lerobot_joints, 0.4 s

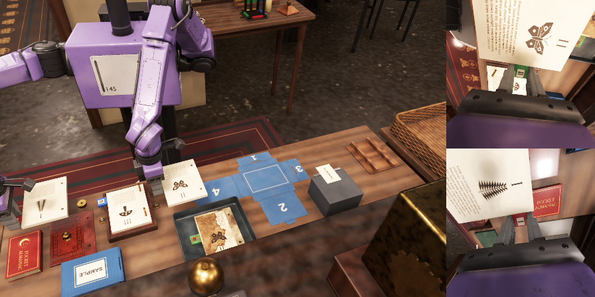R joints 99 55 77 94 63 101 -98, 538 -282 108, 0 0 -100, 96 27 0, 27. L joints 151 -13 18 109 15 -46 -43, 452 94 111, 0 1 -100, 97 26 0, 27. Torso joints 708. Base. Camera 1093 242 869, -72 5 -69, 7 100 0
{"right_j1.pos": 99.0, "right_j2.pos": 54.8, "right_j3.pos": 76.7, "right_j4.pos": 94.3, "right_j5.pos": 63.4, "right_j6.pos": 100.9, "right_j7.pos": -98.1, "right_grip.pos": 29, "left_j1.pos": 151.0, "left_j2.pos": -13.0, "left_j3.pos": 18.0, "left_j4.pos": 109.0, "left_j5.pos": 14.8, "left_j6.pos": -46.4, "left_j7.pos": -42.9, "left_grip.pos": 29, "t1.pos": 708.2, "forward.pos": 0.0, "left.pos": 0.0, "turn_left.pos": 0.0}

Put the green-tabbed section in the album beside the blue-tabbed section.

{"right_j1.pos": 98.9, "right_j2.pos": 54.8, "right_j3.pos": 76.7, "right_j4.pos": 94.2, "right_j5.pos": 63.6, "right_j6.pos": 101.0, "right_j7.pos": -98.2, "right_grip.pos": 0, "left_j1.pos": 139.6, "left_j2.pos": -17.4, "left_j3.pos": 30.7, "left_j4.pos": 89.7, "left_j5.pos": 4.2, "left_j6.pos": -56.0, "left_j7.pos": -18.7, "left_grip.pos": 0, "t1.pos": 708.9, "forward.pos": -0.1, "left.pos": 0.0, "turn_left.pos": 0.0}
